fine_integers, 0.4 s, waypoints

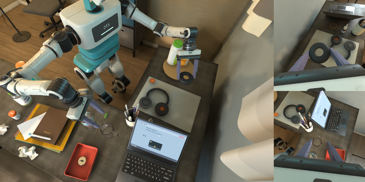R 473 -401 269, 35 18 -92, 48 -88 1, 64. L 663 147 211, 41 -40 -82, -71 -71 0, 91. Base. Camera 759 -502 955, -31 42 -85, 78 63 3
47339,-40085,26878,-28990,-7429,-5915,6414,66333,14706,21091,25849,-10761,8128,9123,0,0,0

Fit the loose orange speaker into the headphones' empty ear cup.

46865,-25714,27885,-28504,-8332,-5899,6413,66331,14716,21081,25846,-10756,8156,8126,-1,-1,0
